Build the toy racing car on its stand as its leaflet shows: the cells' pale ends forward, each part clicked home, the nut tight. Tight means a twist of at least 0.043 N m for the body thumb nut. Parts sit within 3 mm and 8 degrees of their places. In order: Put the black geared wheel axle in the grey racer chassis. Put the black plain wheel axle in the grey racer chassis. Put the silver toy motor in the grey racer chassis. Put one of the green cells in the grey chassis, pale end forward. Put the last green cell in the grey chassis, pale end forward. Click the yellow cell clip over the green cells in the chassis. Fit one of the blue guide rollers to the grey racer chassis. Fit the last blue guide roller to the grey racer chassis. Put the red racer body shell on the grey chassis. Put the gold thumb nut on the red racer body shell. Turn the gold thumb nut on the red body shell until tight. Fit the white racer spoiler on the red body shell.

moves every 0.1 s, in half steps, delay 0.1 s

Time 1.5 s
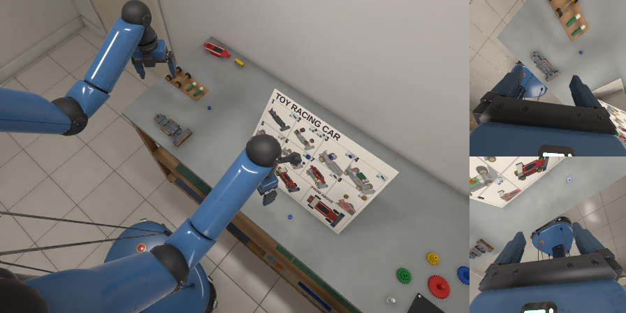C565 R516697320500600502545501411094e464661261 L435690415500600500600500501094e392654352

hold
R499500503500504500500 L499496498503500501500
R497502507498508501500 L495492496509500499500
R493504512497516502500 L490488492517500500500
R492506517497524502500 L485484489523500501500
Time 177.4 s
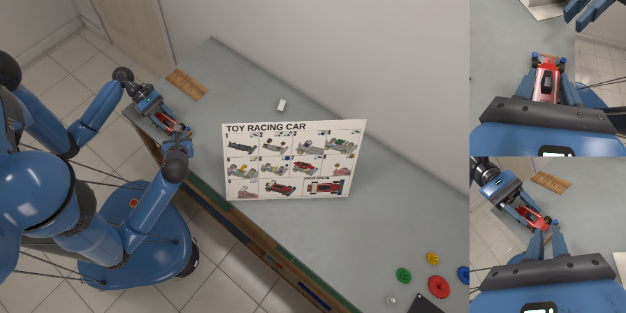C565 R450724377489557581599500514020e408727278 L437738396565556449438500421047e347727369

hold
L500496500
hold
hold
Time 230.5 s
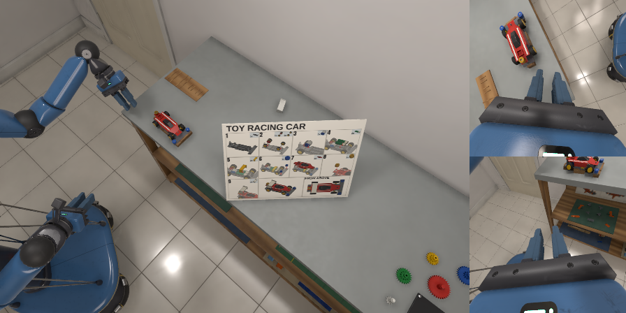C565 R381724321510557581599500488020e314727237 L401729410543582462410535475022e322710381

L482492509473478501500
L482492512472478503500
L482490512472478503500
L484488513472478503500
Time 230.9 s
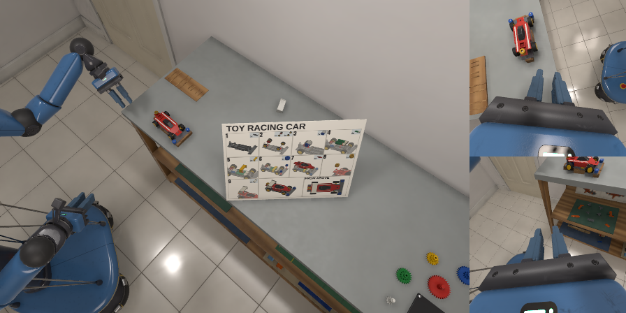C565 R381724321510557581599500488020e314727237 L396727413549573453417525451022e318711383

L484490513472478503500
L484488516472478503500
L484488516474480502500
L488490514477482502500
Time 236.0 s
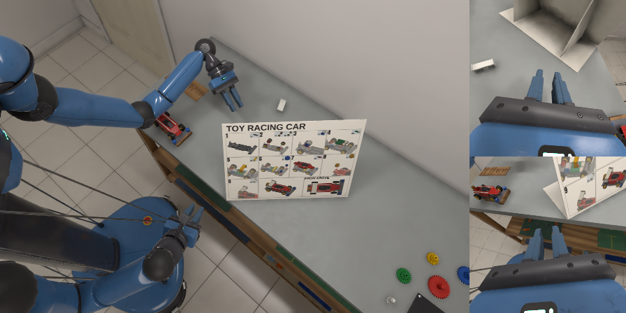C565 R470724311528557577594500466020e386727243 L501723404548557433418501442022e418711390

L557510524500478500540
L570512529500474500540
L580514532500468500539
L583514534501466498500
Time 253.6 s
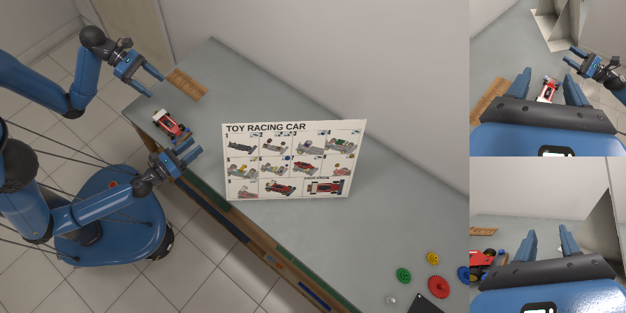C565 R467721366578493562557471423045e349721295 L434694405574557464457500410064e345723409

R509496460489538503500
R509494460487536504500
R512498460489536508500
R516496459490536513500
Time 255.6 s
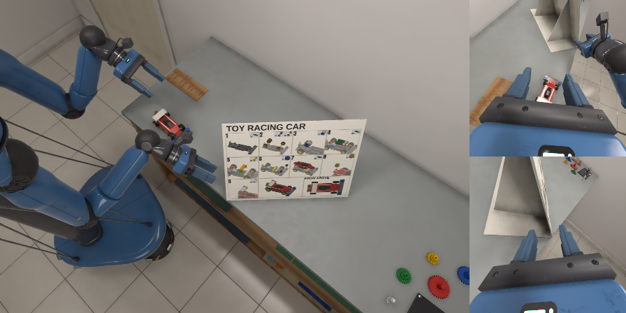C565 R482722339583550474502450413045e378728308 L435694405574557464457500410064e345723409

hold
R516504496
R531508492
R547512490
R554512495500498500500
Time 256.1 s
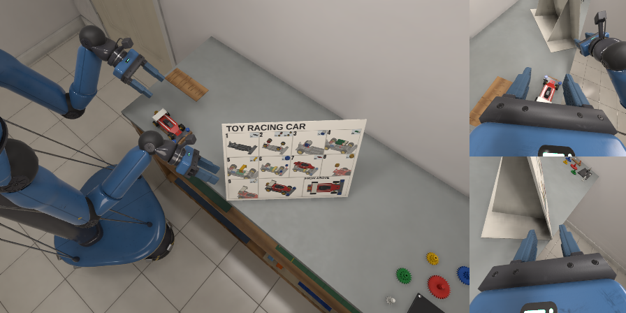C565 R486723338583549473502450413045e379728309 L434694405574557464457500410064e345723409

R551508498
R540508497
R525506497
R516502499
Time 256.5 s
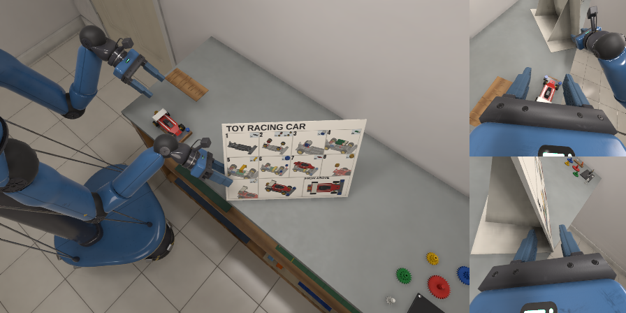C565 R496725337583550474503450414045e385727313 L435694405574557464457500410064e345723409

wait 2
R500498500
hold
R500498500500500500460
R500500500500500500460
R500500500500500500460
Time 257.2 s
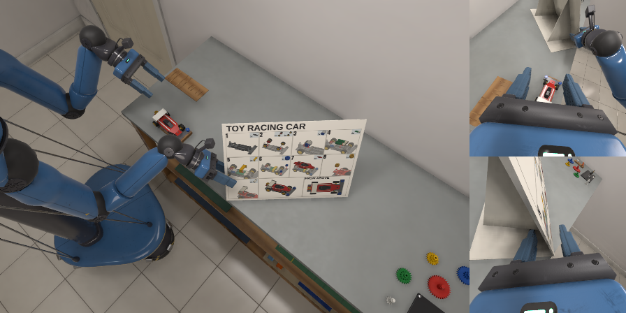C565 R499726336583549474503450414045e386727314 L435694405574557464457500410064e345723409

hold
hold
R500498500500500500466
hold
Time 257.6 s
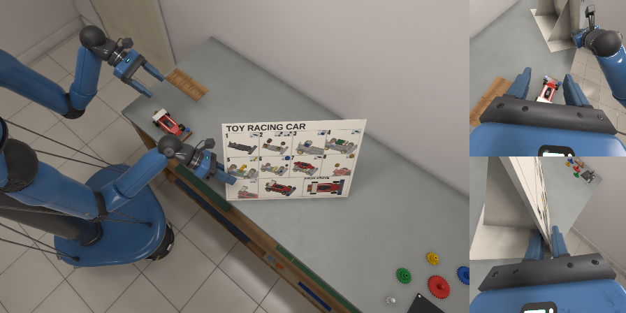C565 R499726336583549474503450414012e386727314 L435694405574557464457500410064e345723409

hold
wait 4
R500500503500502500500
R500500506500504500500
R500500511500508500500
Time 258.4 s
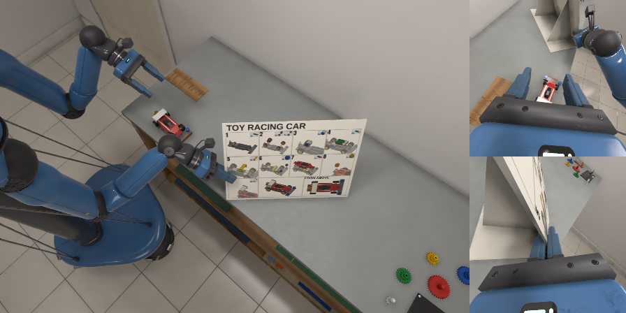C565 R499726337583549473502450413007e387727314 L434694405574557464457500410064e345723409

R500500517500512500500
R501500521501514501500
R504500527501518501500
R507500535500522500500
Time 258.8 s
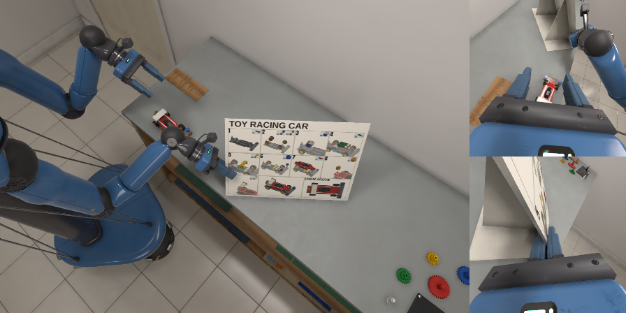C565 R499726341580549466494450414007e390727317 L434694405574557464457500410064e345723409

R508500542500526500500
R514502551500532500500
R522502557500536500500
R529502558500536500500
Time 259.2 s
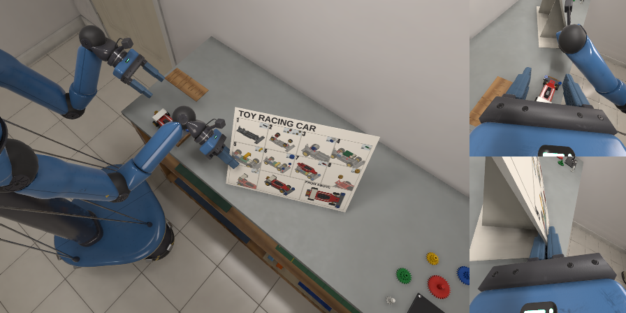C565 R501726351570549449475450417007e402723328 L434694405574557465457500410064e345723409

R535502558500534500500
R538502553500532500500
R536500546500528500500
R535500536500522500500
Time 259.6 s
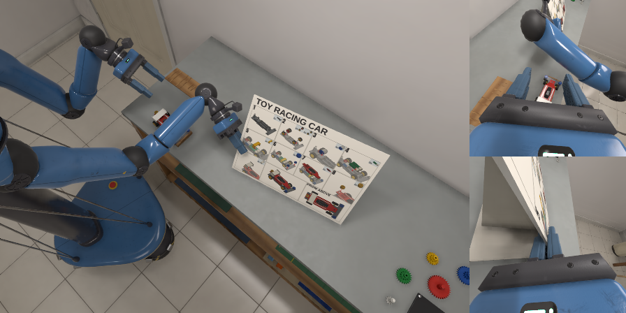C565 R509726363554549432454450427007e418711346 L434694405574557465457500410064e345723409

R532500527500518500500
R530500521500514500500
R525500517500512500500
R521500510500508500500
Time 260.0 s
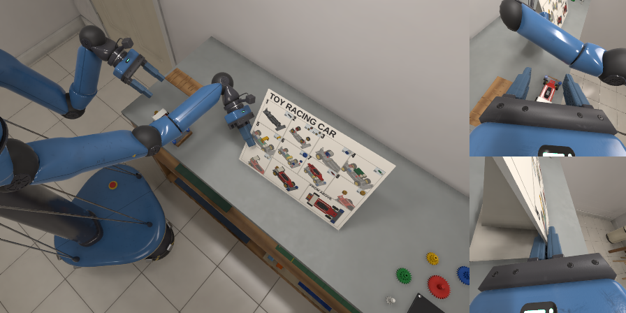C565 R516726369544549425444450434007e430697357 L434694405574557464457500410064e345723409

R516500504
R510500501500502500500
R506500500
hold
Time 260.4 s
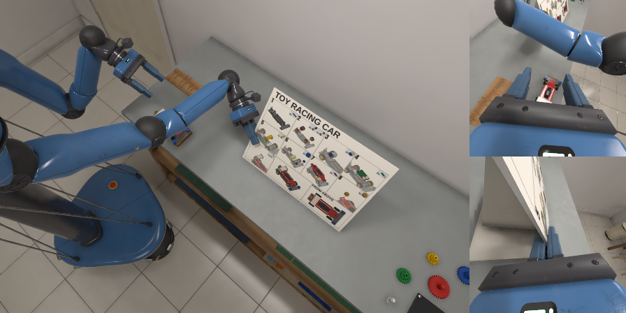C565 R519726370542549424442450435007e435689360 L434694405574557464457500410064e345723409

hold
R501500499500500500528
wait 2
R499500499
hold
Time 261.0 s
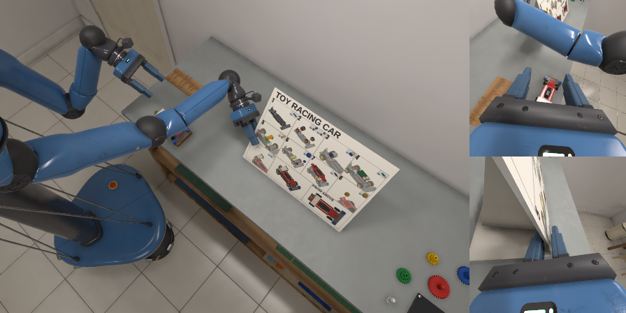C565 R519726370542550424443450435026e435689360 L435694405574557464457500410064e345723409

hold
R497498503
R486494517
R469490534
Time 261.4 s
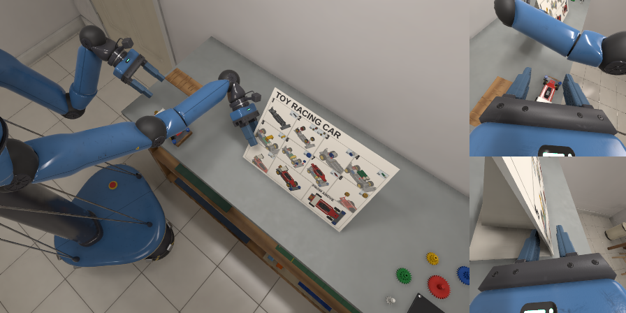C565 R518725370542549424442450435035e435689360 L435694405574557464457500410064e345723409

R453486552
R444484560
R463486542
hold
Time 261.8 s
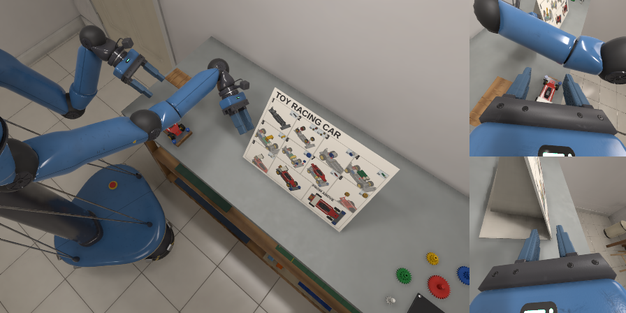C565 R508723381543549424443450435035e431688366 L434694405574557464457500410064e345723409

hold
R500502497
hold
hold
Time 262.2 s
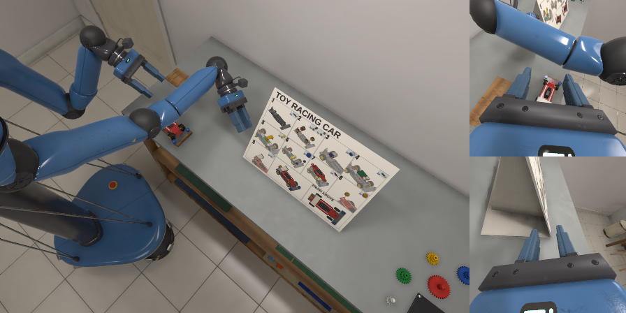C565 R508722382542550424442450435035e430688367 L435694405574557464457500410064e345723409

hold
R500496500
R501484499
R501472499
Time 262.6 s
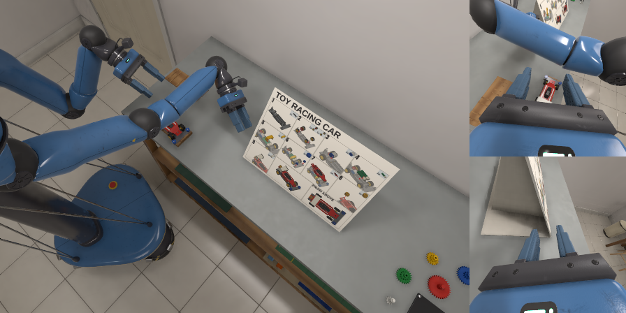C565 R508722382542549424442450435035e430688367 L434694405574557464457500410064e345723409

R500466500
R499466501
R500468500
R499470499
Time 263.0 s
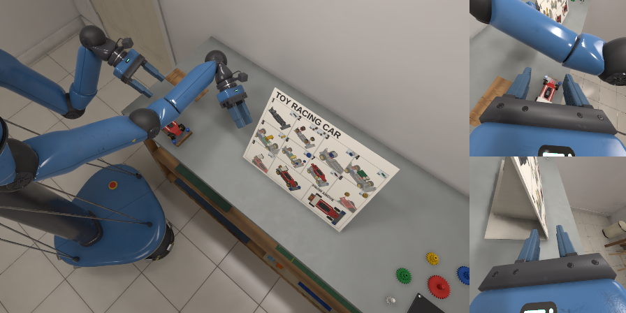C565 R508715382542550424443450435035e430688366 L434694405574557464457500410064e345723409

R499476499
R500482500
R500488500
hold
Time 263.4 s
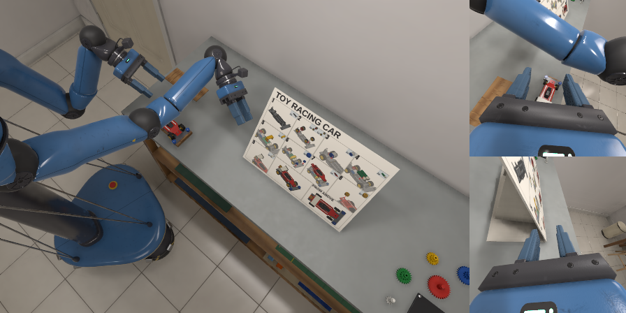C565 R508710382542550424443450435035e430688367 L435694405574557464457500410064e345723409

hold
hold
hold
hold
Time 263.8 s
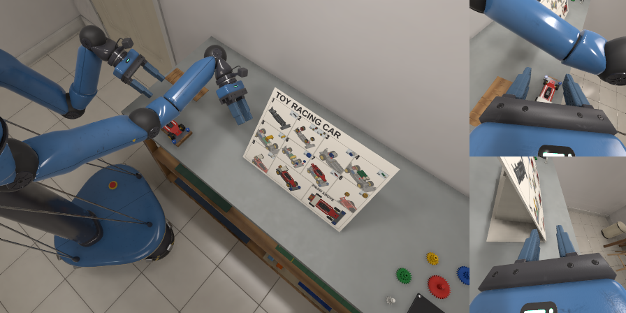C565 R508710382542549424442450435035e430688367 L435694405574557464457500410064e345723409

hold
hold
hold
hold
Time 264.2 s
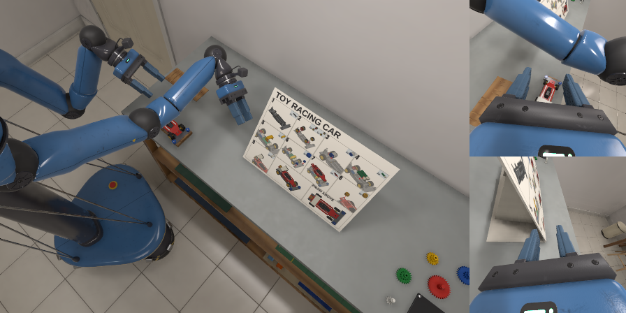C565 R508710382542549424442450435035e430688367 L435694405574557464457500410064e345723409

done
